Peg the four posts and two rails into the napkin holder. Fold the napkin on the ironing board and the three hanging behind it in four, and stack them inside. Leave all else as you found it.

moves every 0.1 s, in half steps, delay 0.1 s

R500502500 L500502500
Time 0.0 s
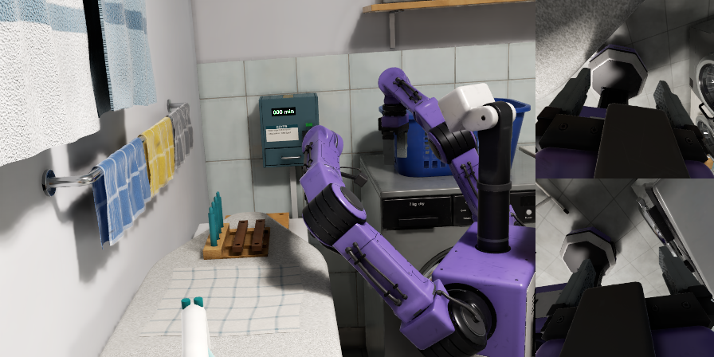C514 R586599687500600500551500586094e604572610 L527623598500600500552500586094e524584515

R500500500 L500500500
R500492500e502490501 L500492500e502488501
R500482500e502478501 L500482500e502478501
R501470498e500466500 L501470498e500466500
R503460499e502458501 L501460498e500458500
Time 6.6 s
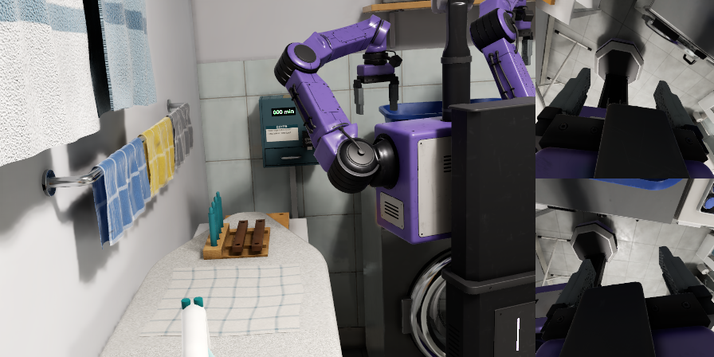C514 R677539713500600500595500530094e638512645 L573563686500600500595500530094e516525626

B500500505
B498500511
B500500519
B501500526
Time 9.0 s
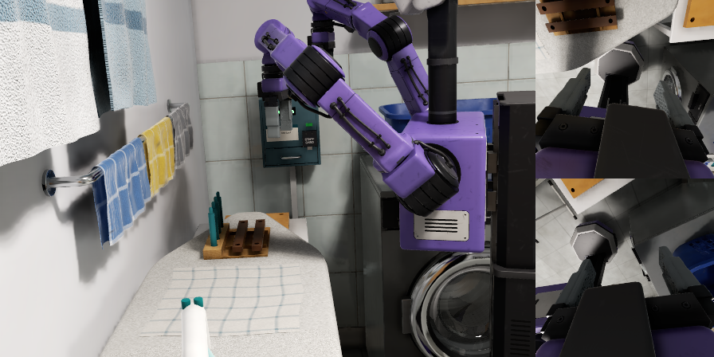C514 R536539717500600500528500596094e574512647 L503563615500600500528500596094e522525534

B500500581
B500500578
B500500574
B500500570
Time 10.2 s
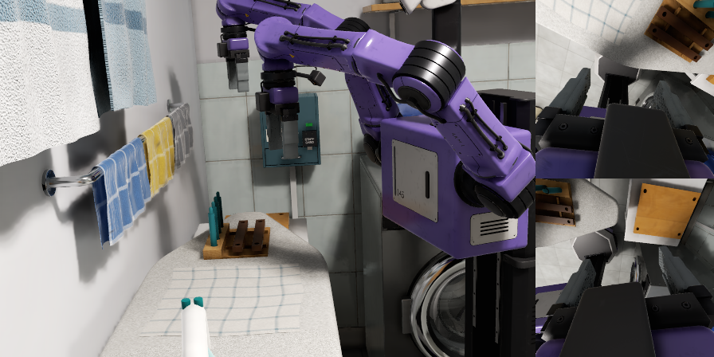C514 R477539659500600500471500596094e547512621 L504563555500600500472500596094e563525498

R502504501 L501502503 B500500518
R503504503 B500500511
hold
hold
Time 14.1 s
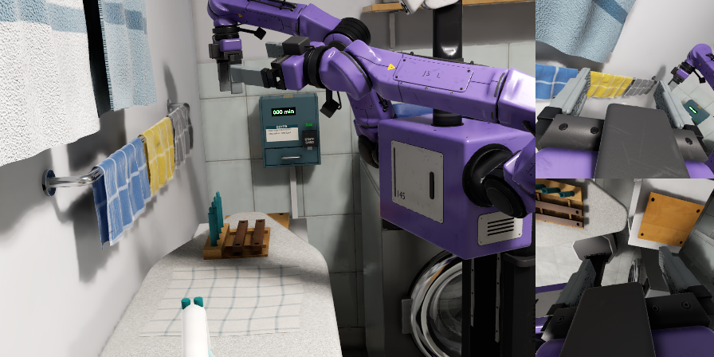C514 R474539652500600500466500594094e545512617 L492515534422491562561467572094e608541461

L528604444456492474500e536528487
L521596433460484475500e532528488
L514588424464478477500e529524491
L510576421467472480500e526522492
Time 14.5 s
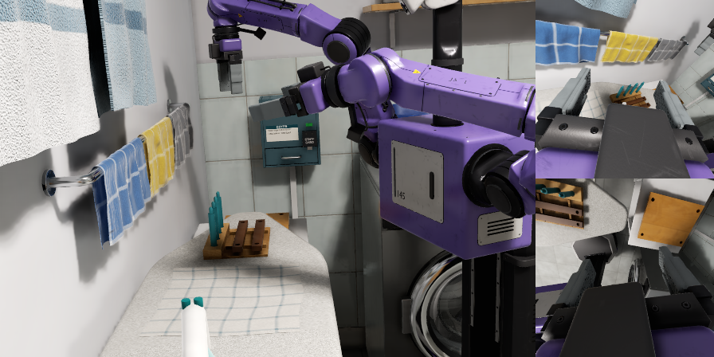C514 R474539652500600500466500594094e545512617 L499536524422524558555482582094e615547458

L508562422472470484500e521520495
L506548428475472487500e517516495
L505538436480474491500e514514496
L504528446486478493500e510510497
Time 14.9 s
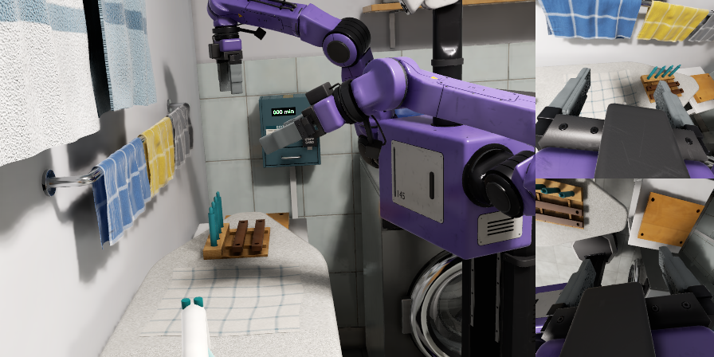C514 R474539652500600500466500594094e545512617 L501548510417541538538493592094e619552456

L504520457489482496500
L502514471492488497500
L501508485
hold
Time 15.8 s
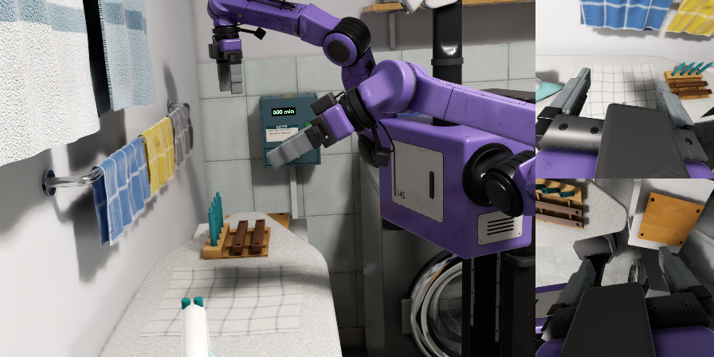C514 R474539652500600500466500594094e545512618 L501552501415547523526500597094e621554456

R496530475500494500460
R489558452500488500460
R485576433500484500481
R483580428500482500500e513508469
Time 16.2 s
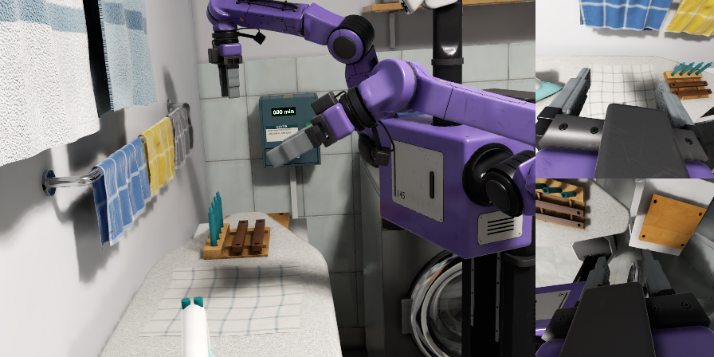C514 R473542650500600500464500593049e548511618 L502552501415547523526500597094e621554456

R484580431500484500500e517500487
R485580433500484500500e517496500
R485580433500482500500e510500497
R484580431497482501500e503502497 L500502500
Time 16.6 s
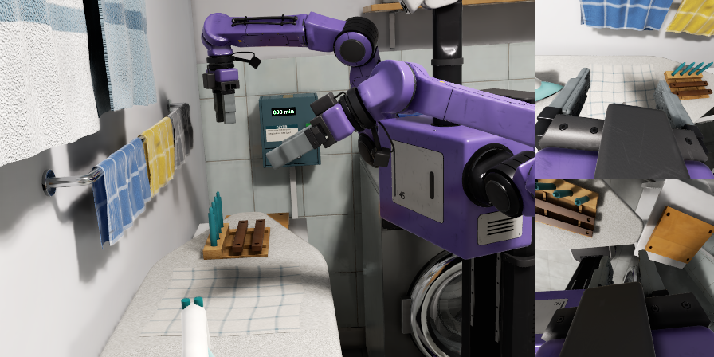C514 R470558635500600501453500588040e550512613 L501552501415547523526500597094e621554456

R484582429498482499500e499498508
R484582429500484500500e494492523
R486580432500484500500e486496521
R485578433499484502500e481500512
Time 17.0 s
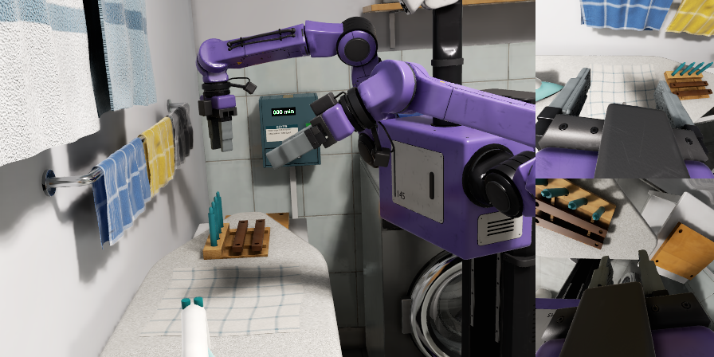C514 R467573622501600501443500582040e550512614 L501552501415547523526500597094e621554456

R484580431497482501500e473506503
R485576433497484501500e472508503
R490552454500488500500e478508501
R496524480
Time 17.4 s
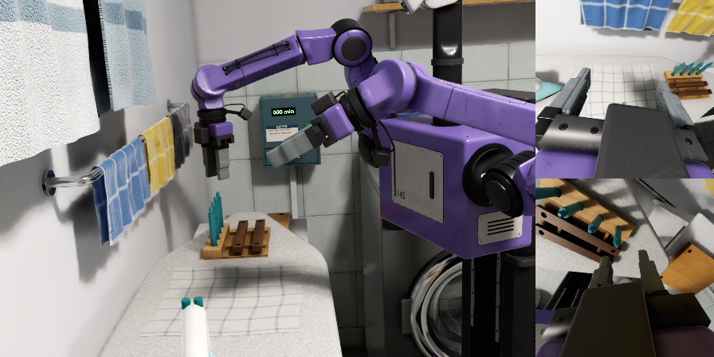C514 R464587610500600500435500576040e545513615 L501552501415547523526500597094e621554456

hold
hold
R500502500
hold
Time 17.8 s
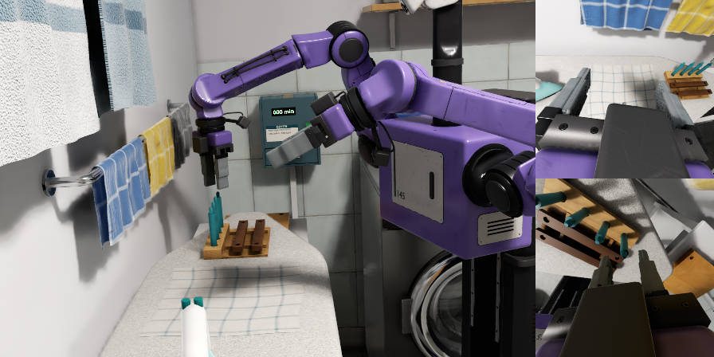C514 R464590607500600501433500574040e544513615 L501552501415547523526500597094e621554456

hold
R499504502
R499504502
hold
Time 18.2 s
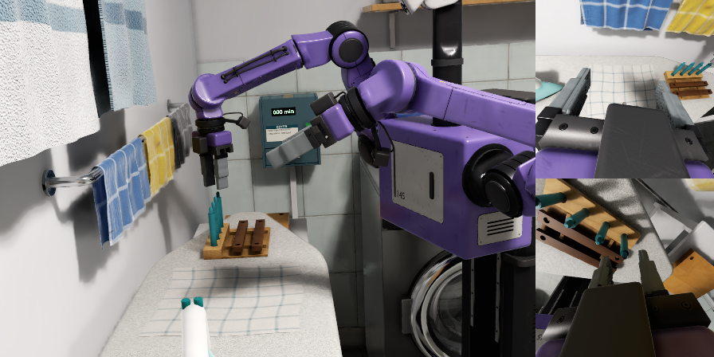C514 R464590607500600500433500574040e544513615 L501552501415547523526500597094e621554456

hold
hold
R501534498497500501500
R501566498
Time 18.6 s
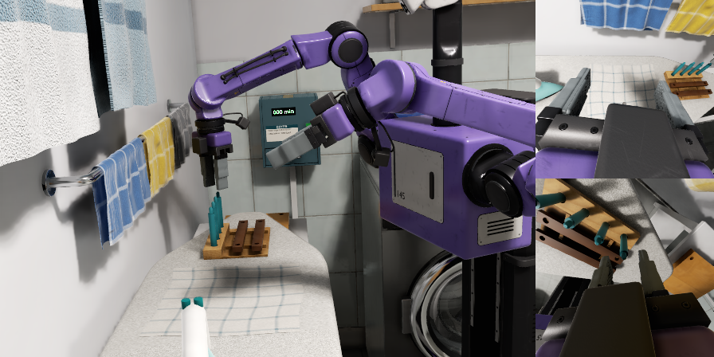C514 R463591607500600500433500574040e544514615 L501552501415547523526500597094e621554456

R501582498e477508505
R500578500e476506509
R500572500e477508507
R502564501
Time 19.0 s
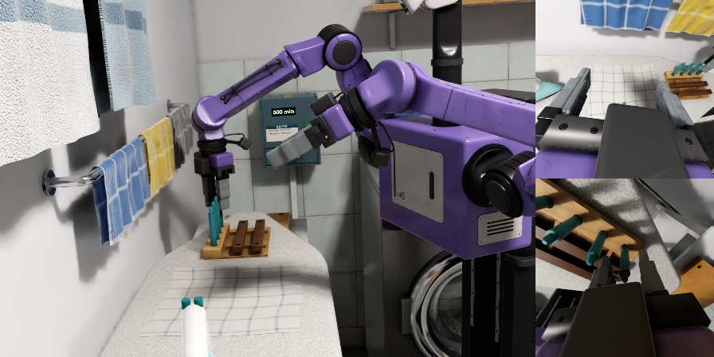C514 R463603607500600499433500574040e540515616 L501552501415547523526500597094e621554456

R500544500
R500522500
hold
hold
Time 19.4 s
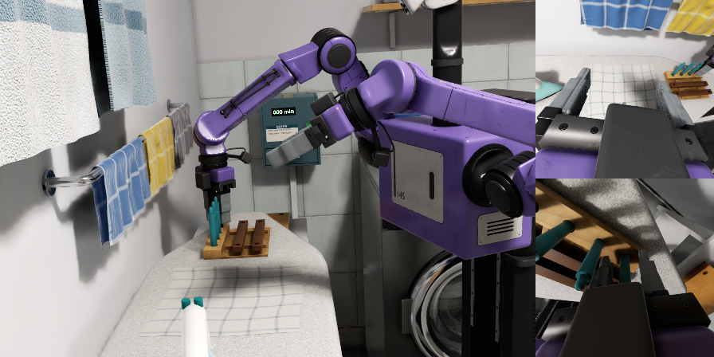C514 R463611607500600499433500574040e537517616 L501552501415547523526500597094e621554456

hold
R500500500
hold
R500502500500502500460
R500502500
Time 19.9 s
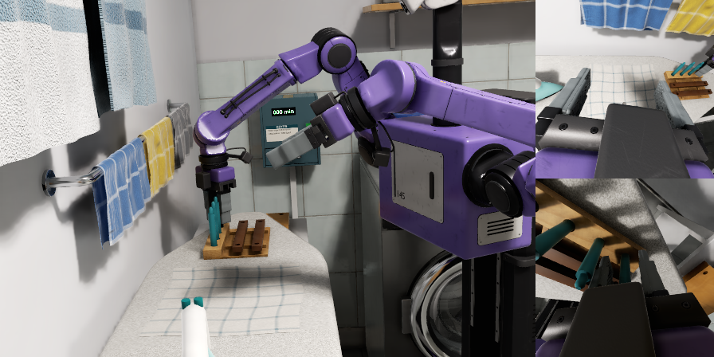C514 R463611607500600499433500574040e537517616 L501552501415547523526500597094e621554456

hold
hold
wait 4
R500478500
R500456500
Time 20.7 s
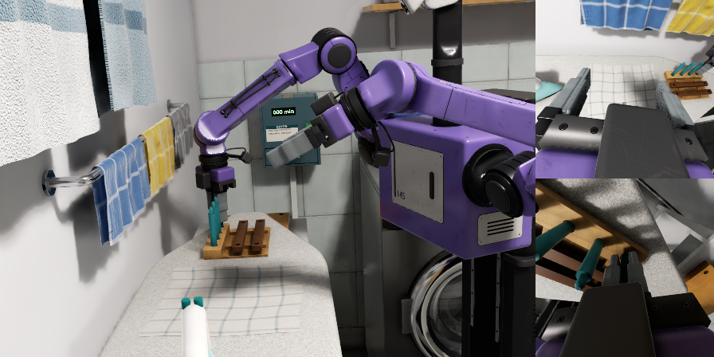C514 R463611607500600499434500575013e537517615 L501552501415547523526500597094e621554456

R502448501
R503456503
R501466503
R499470508
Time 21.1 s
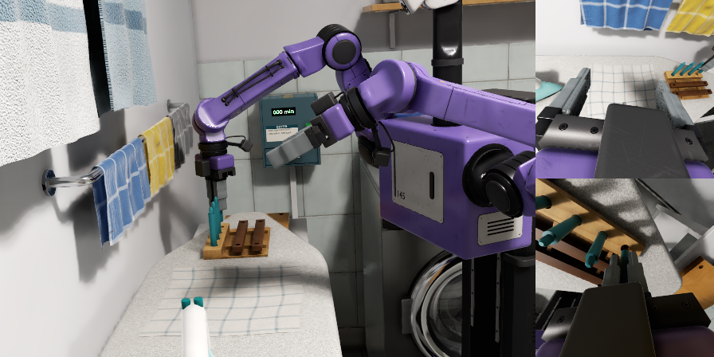C514 R464603607500600499433500575013e540515617 L502552501415547523526500597094e621554456

R503474535500506500500
R505478570500514500500
R506490599500522500500
R504502616500526500500e502490530
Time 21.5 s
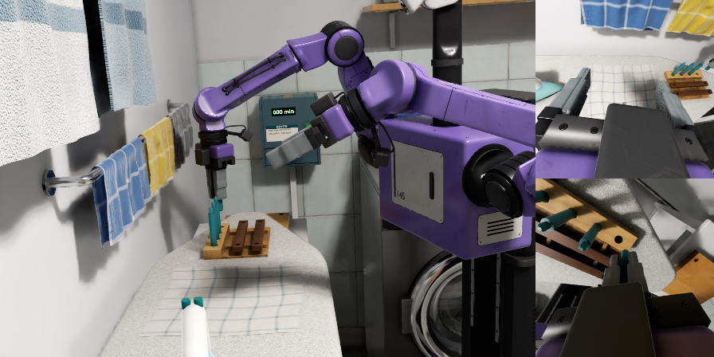C514 R464598613499600499436500577013e542513620 L501552501415547523526500597094e621554456

R500510621500528500500
R499512620502530501500
R501514619503530499500
R501514619503528499500
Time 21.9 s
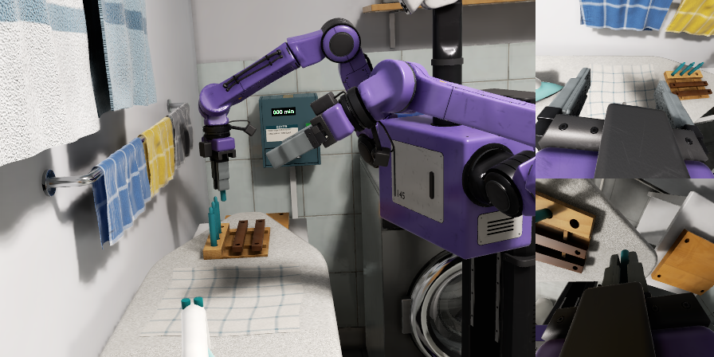C514 R464598634499600499451501587013e541511627 L501552501415547523526500597094e621554456

R500512621502528501500
R500512621502528501500
R500512621502528501500
R500516616500528500500e474512540
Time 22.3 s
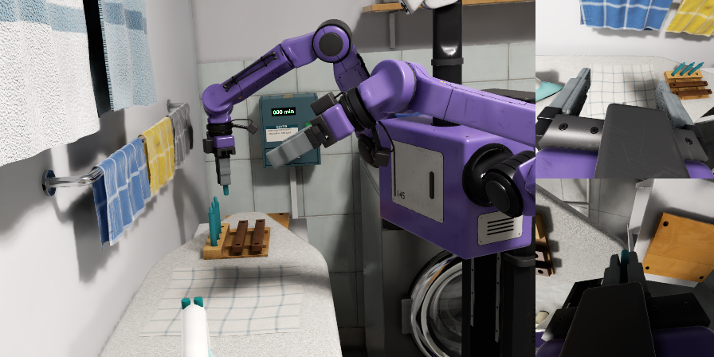C514 R464600656499600499467500594013e538511635 L501552501415547523526500597094e621554456

R495530594500524500500e467516533
R492548567502518501500
R485560548502514501500
R484564541502512501500
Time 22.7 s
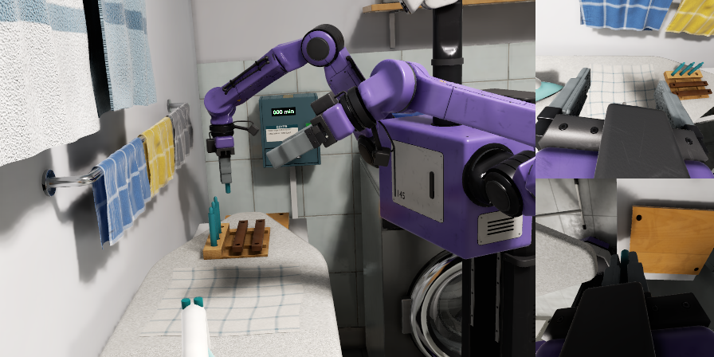C514 R464605674500600499482501598013e532514642 L502552501415547523526500597094e621554456

R484572533
R484582522500504500500
R483588513
R484586509
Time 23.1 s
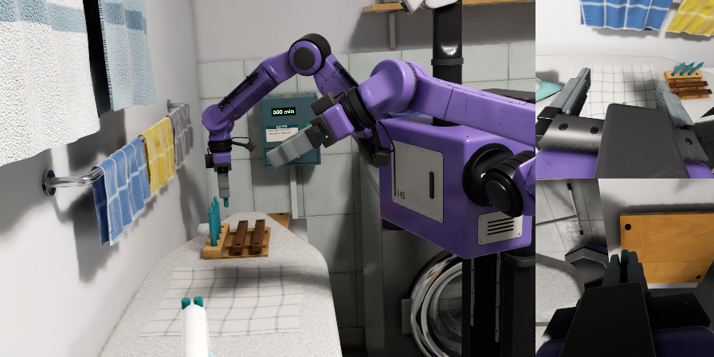C514 R461618680500600499488500599013e524520647 L501552501415547523526500597094e621554456

R490572505
R495556502
R498544499
R500540500
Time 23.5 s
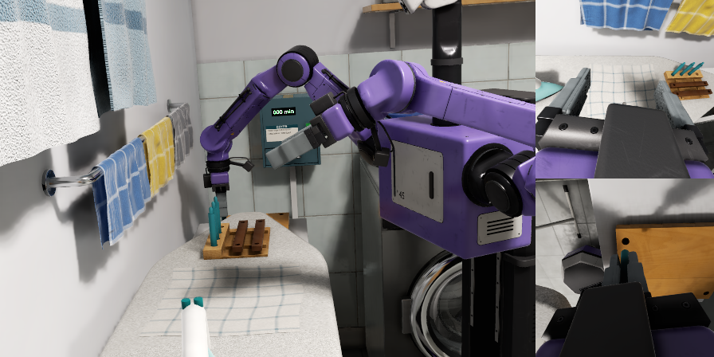C514 R459630682500600499488501599013e517526650 L501552501415547523526500597094e621554456

R500528500
hold
hold
hold
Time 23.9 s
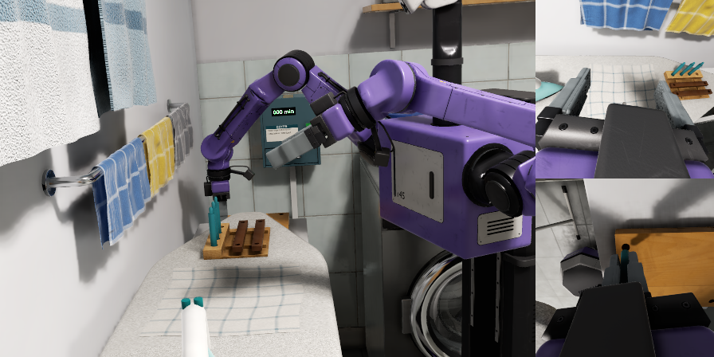C514 R458636682500600499488501599013e515529651 L501552501415547523526500597094e621554456

hold
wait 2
R503500499
hold
hold
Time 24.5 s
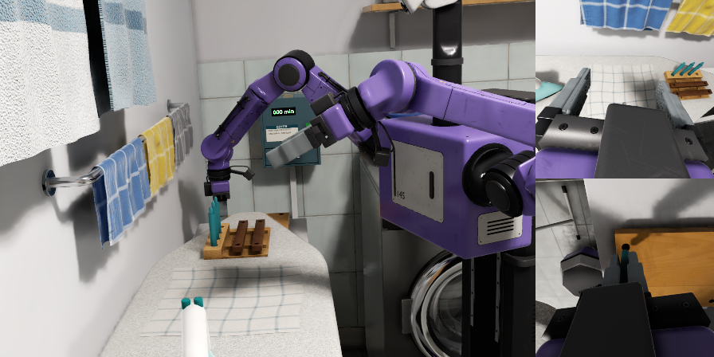C514 R458636682500600499488500599013e515529651 L501552501415547523526500597094e621554456

hold
hold
R497510501
R497516503
R497520503
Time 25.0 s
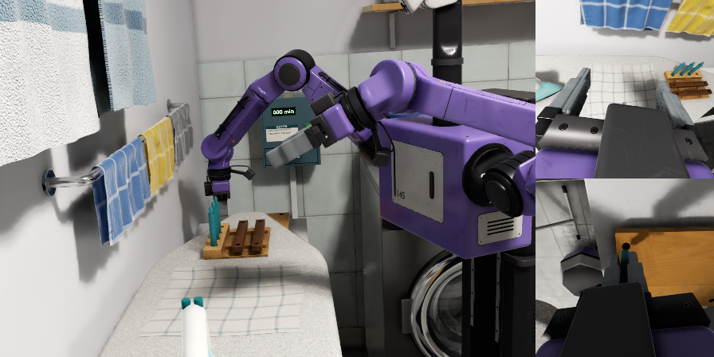C514 R459636682500600499488500599013e515529651 L501552501415547523526500597094e621554456

R497520503
R497514501
hold
hold
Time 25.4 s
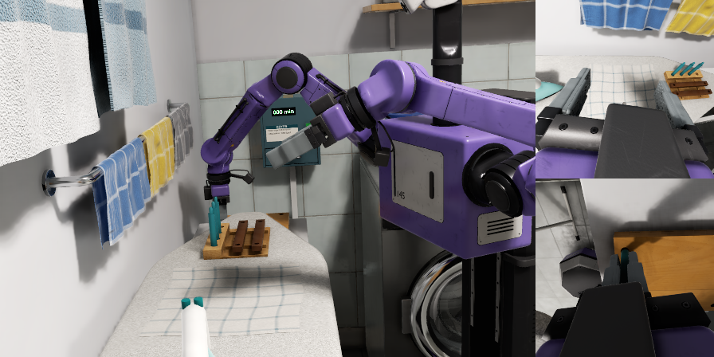C514 R458639682500600499488500599013e514530651 L501552501415547523526500597094e621554456

hold
R502506501
R502510501
R503514499
R501516498
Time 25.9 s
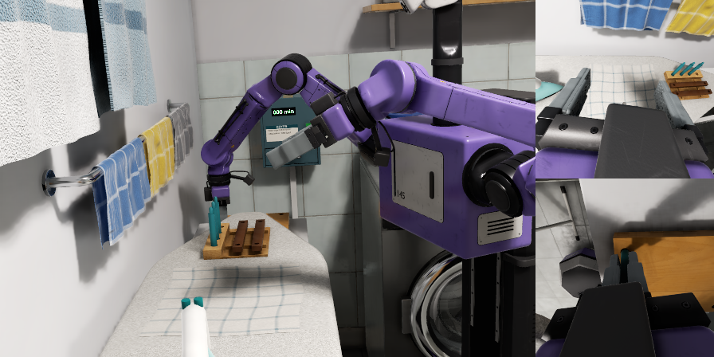C514 R458640682500600499488500599013e513531652 L501552501415547523526500597094e621554456

R500516500
R500516500
R500516500
R500516500
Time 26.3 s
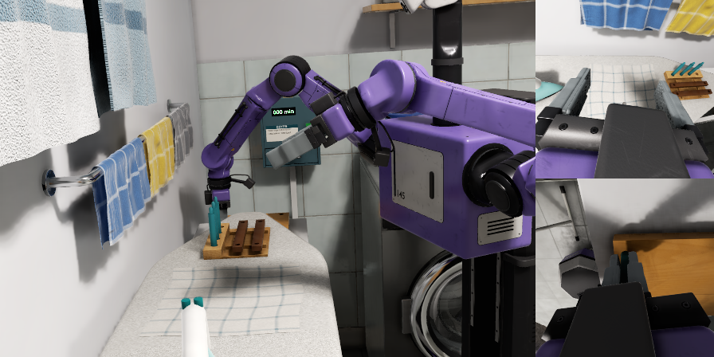C514 R458643682500600499488501599013e513532652 L501552501415547523526500597094e621554456

hold
hold
hold
R500506500
R500510500
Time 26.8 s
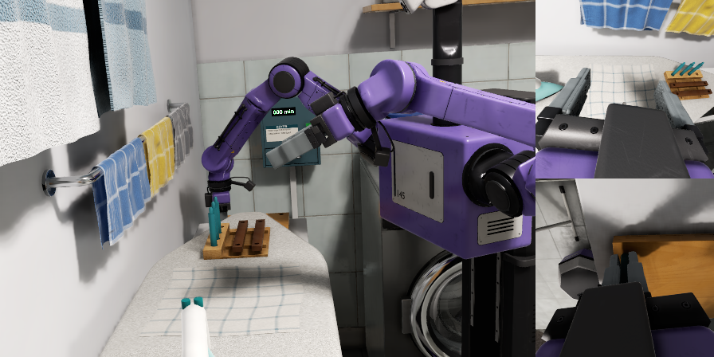C514 R458645682500600499488500599013e512533652 L501552501415547523526500597094e621554456

R500512500
R500512500
R500512500
R500512500
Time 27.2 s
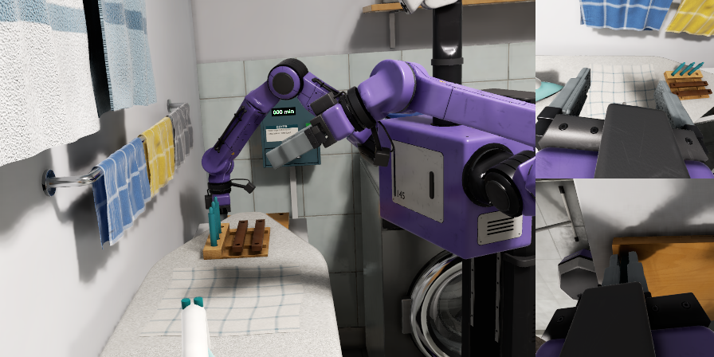C514 R458646682500600500488500599013e511534653 L501552501415547523526500597094e621554456

hold
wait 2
R500514500
R500518500
R500520500
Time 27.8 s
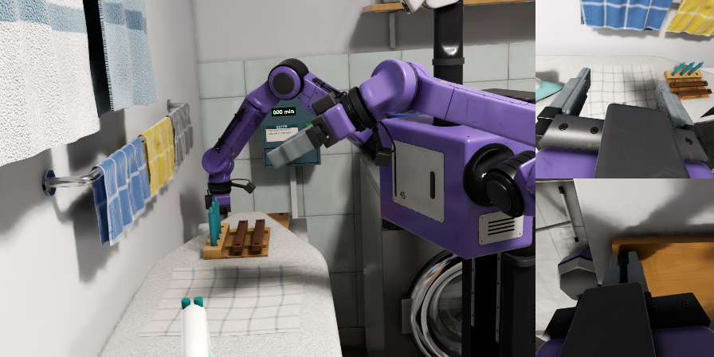C514 R458646682499600500488500599013e511534653 L502552501415547523526500597094e621554456

R500524500
R500526500
R500528500
hold
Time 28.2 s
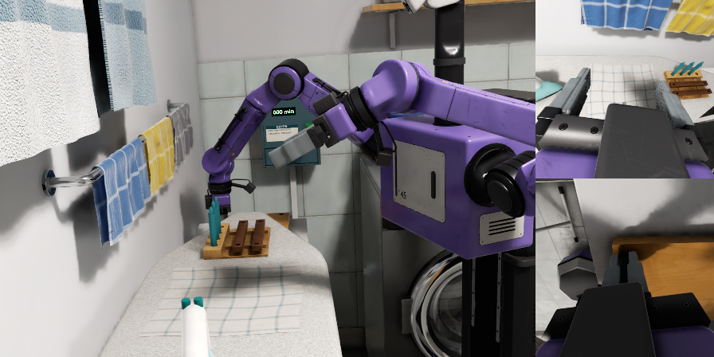C514 R458646682499600500488500599013e511534653 L502552500414546523526500597094e621554456

hold
R500522500
R500516500
R500510500
R500504500
R500500500
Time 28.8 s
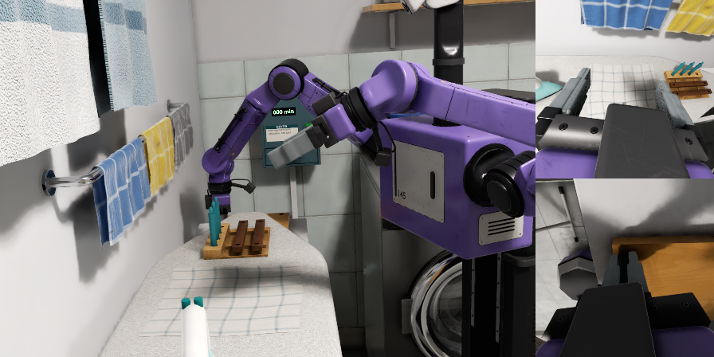C514 R458646682499600500488500599013e511534653 L502552501415547523526500597094e621554456

R500498500
hold
hold
R500500500
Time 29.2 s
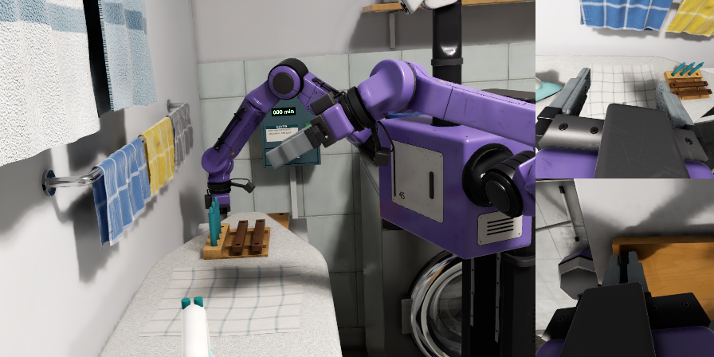C514 R458646682500600499488500599013e511534653 L501552501415547523526500597094e621554456

hold
hold
R500490500e504492489
R500480500
R500472500
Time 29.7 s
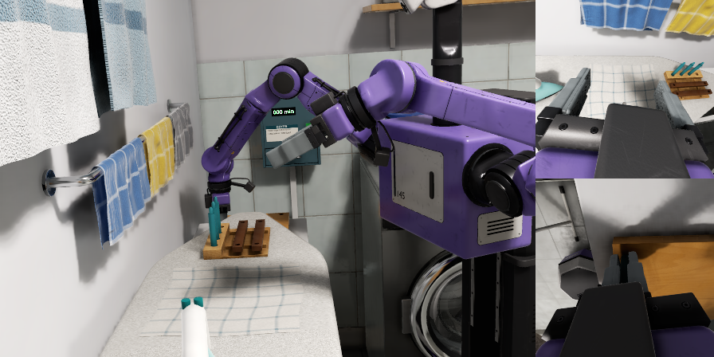C514 R458645682500600499488501599013e512533652 L501552501415547523526500597094e621554456

R502472501
R502482501
hold
R500508500
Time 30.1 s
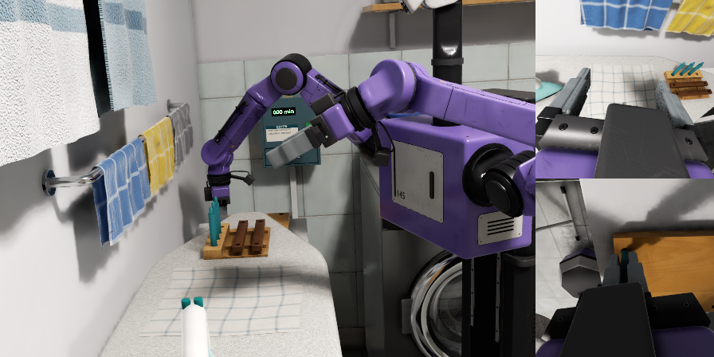C514 R458640682499600500488500599013e513531651 L501552501415547523526500597094e621554456

R500516500
R500520500
R500520500
R500522500
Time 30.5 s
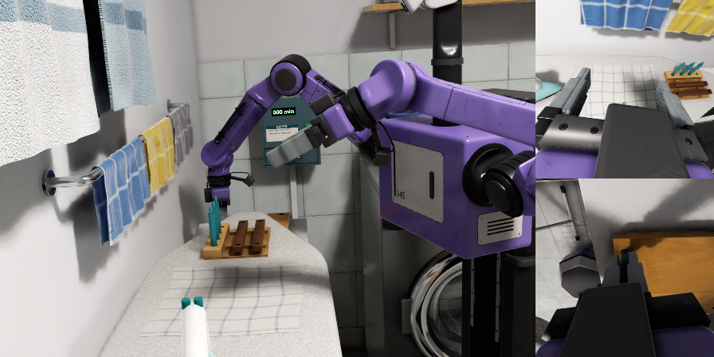C514 R458641682500600499488500599013e513532651 L501552501415547523526500597094e621554456

R500520500
R500514500
hold
hold
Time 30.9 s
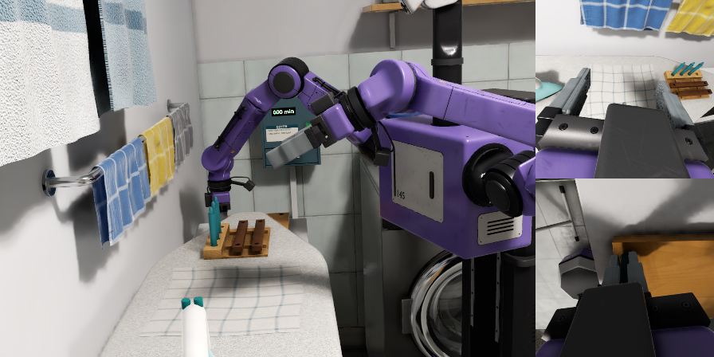C514 R458644682500600499488501599013e512533652 L501552501415547523526500597094e621554456

hold
R500504500
R500506500
hold
hold
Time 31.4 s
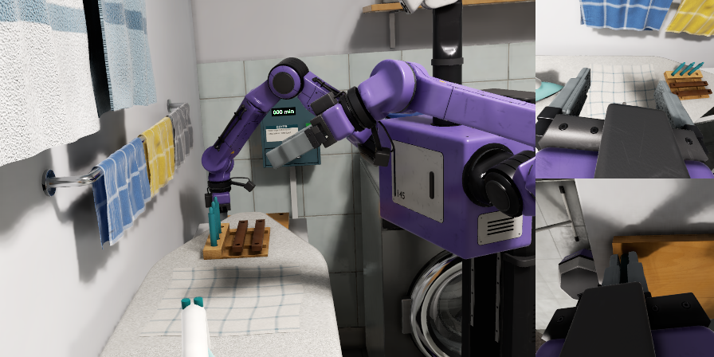C514 R458645682500600499488500599013e511533652 L501552501415547523526500597094e621554456

hold
R500504500
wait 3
R500504500
R500506500
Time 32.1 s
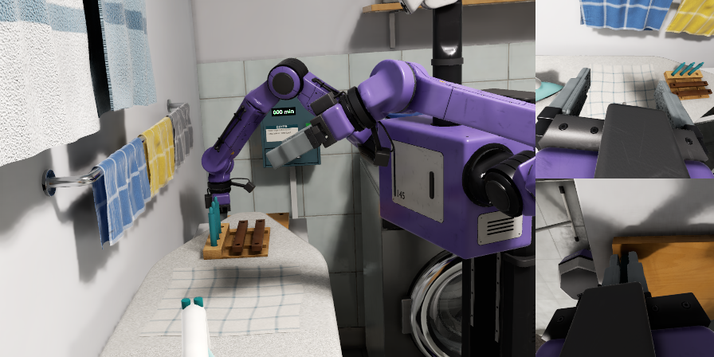C514 R458645682500600499488500599013e511534652 L501552501415547523526500597094e621554456

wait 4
R500504500
hold
hold
hold
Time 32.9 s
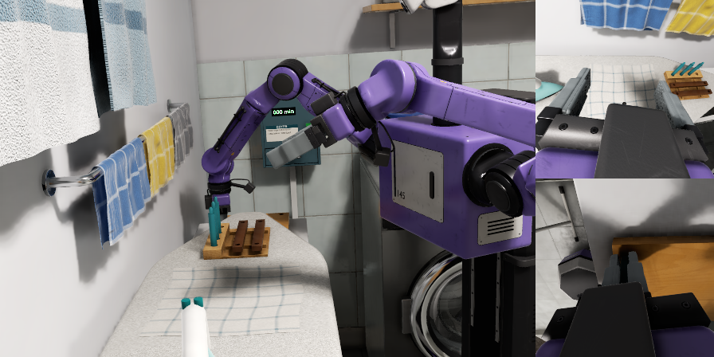C514 R458646682500600500488500599013e511534652 L501552501415547523526500597094e621554456

hold
R500506500
R500508500
hold
hold
R500508500500500500500
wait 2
R500512500
R500518500
R500522500
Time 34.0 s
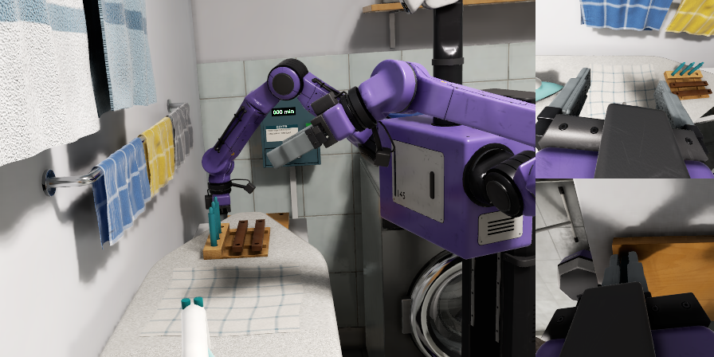C514 R458646682499600500488500599013e511534652 L502552501415547523526500597094e621554456

R500526500
R500532500
R500536500
hold
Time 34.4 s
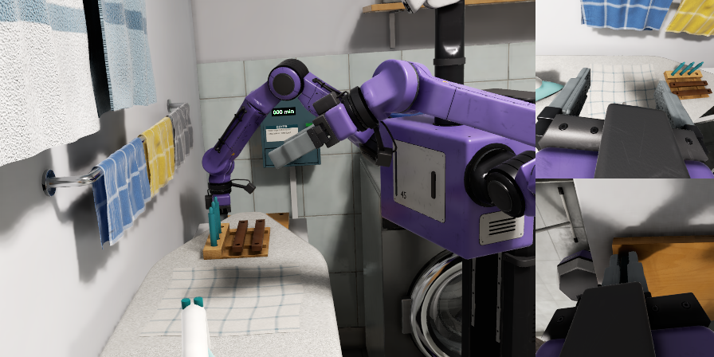C514 R458646682499600500488499599013e510535652 L502552500414546523526500597094e621554456

hold
hold
R502528501
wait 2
R502522501
R502516501
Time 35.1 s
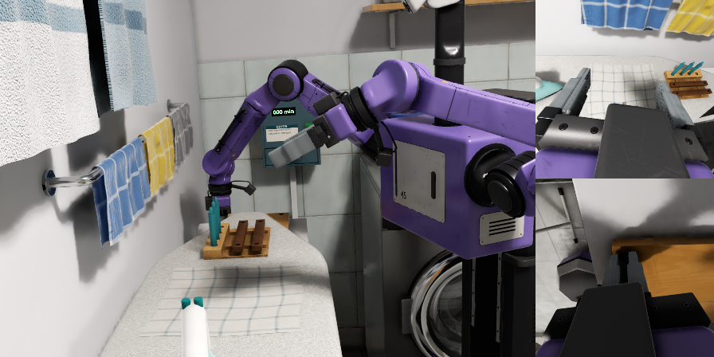C514 R458647682498600500488500599013e510535652 L502552500414546523526500597094e621554456

R502512501
R502506501
R502500501
R502494501
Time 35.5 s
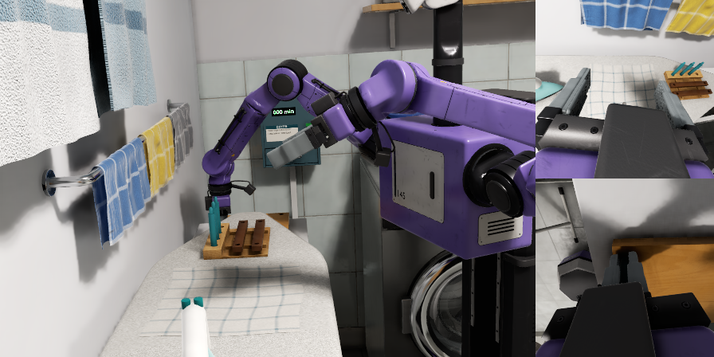C514 R458647682499600500488500599013e511535652 L502552501415547523526500597094e621554456

hold
hold
hold
hold
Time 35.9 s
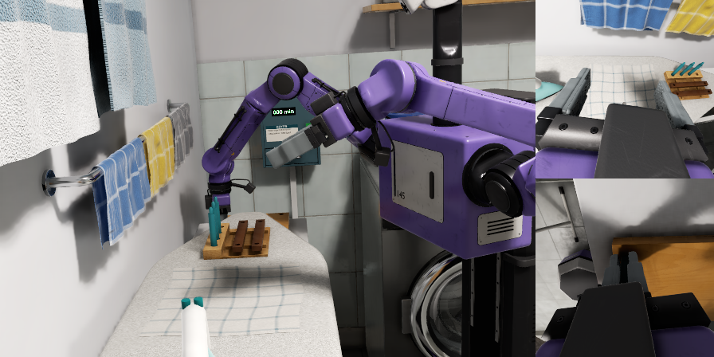C514 R458646682499600500488500599013e511534652 L501552501415547523526500597094e621554456

R500500500
hold
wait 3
R500506500
R500510500
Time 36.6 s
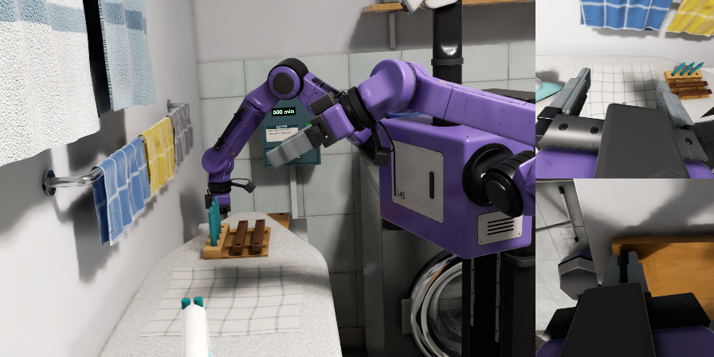C514 R458646682499600500488500599013e511534652 L501552501415547523526500597094e621554456

R500512500
R500512500
hold
R500506500
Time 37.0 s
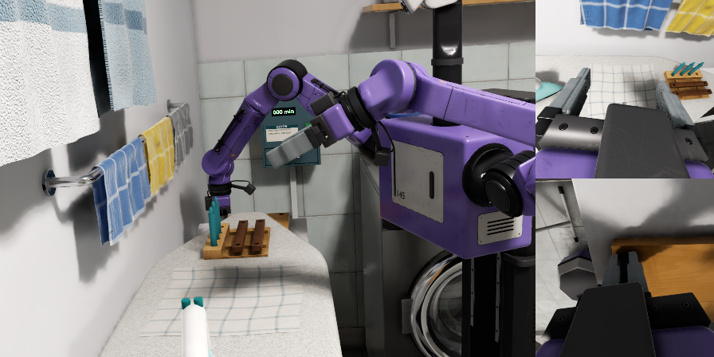C514 R458647682499600500488500599013e511535652 L501552501415547523526500597094e621554456

hold
hold
R500506500500500500523
hold
R500506500
